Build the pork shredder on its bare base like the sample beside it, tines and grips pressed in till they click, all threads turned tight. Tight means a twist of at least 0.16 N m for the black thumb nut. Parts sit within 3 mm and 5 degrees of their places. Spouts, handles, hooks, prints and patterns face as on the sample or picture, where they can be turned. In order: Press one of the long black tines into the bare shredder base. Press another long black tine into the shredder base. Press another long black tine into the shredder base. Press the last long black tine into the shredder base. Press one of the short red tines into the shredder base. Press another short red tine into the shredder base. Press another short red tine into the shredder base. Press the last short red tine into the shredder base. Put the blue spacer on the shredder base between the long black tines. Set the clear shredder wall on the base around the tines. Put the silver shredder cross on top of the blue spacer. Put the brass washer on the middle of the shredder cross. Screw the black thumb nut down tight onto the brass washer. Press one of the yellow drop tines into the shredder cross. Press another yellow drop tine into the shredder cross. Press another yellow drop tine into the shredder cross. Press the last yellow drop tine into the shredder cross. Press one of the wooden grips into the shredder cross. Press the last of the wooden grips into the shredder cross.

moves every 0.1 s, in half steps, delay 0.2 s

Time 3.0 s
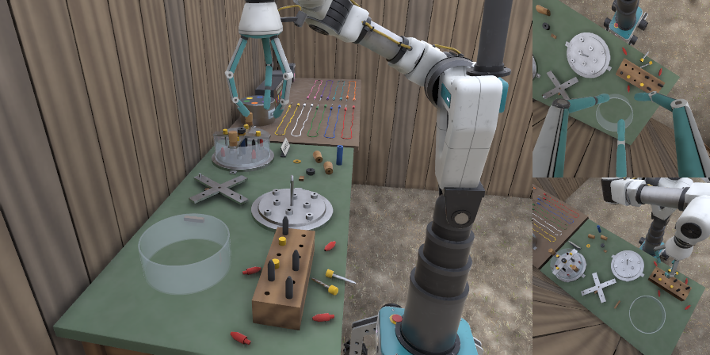C527 R499558449500600500478500402052t500470700i529517700m471517700e542517524

R504502497t500503500i495497500m505497500
R504506495500498500500t500504499i497498499m503498499
R507516494500494500500t500501500m501499500
R509526491498490499500i499500500
R513540486499486497500
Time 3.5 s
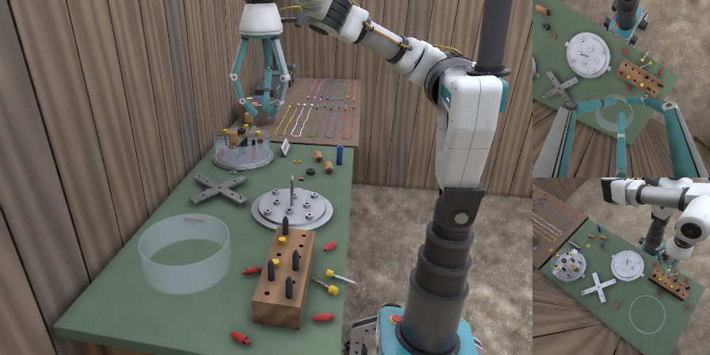C527 R499559449500600500478500402025t500482700i517509700m484510700e541518524

R518550484497484496500
R525560481495480496500
R530568479493476497500
R536578475493472497500
R539584474490468498500
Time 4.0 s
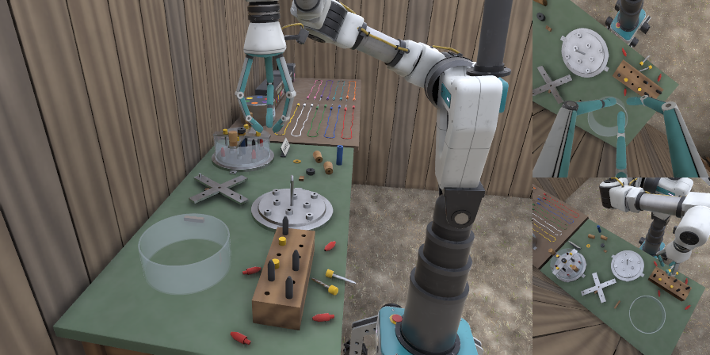C527 R502568446502600498488499401024t500482700i516509700m484509700e539523526

R541588468487462500500
R538586467481456507500
R526580463476448518500e485566542
R503566460470438532500e491558558
R477542459464430549500e497548569
